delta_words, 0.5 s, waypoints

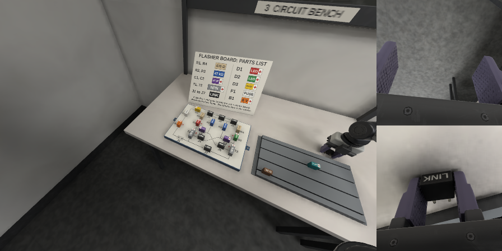R 685 559 277, 0 100 0, 75 0 -66, 36. L -564 291 66, 0 100 0, 43 0 90, 94. Base. Head -25 52. Camera 554, 0 79 62, 100 0 0

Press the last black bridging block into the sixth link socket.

R right 1 up 9 tipaway 0 open 6 L up 1 B500500499
